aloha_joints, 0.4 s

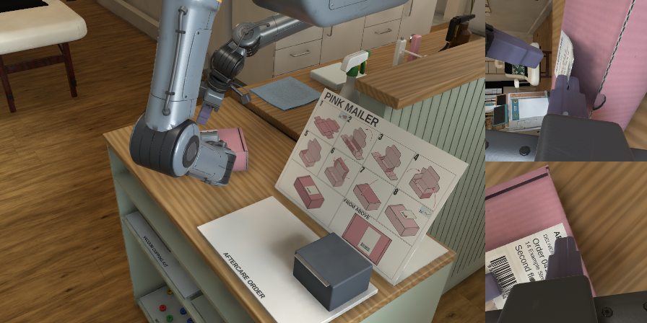R joints 37 22 -80 84 -34 -46 64, 441 0 112, 33 23 -91, 74 -67 10, 0. L joints -8 26 -60 82 27 8 -69, 351 48 93, 80 -49 -34, -29 17 -94, 0. Torso joints 708. Base. Camera -584 697 801, 64 -53 -56, -64 -77 1
[-0.147, 0.446, -1.042, 1.432, 0.479, 0.138, -1.199, 0.00, 0.648, 0.379, -1.391, 1.463, -0.585, -0.803, 1.120, 0.00, 0.708, 0.000, 0.000, 0.000]

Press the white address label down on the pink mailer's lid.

[-0.146, 0.436, -1.042, 1.405, 0.479, 0.154, -1.195, 0.00, 0.633, 0.355, -1.430, 1.384, -0.498, -0.759, 1.063, 0.00, 0.708, 0.000, 0.000, 0.000]
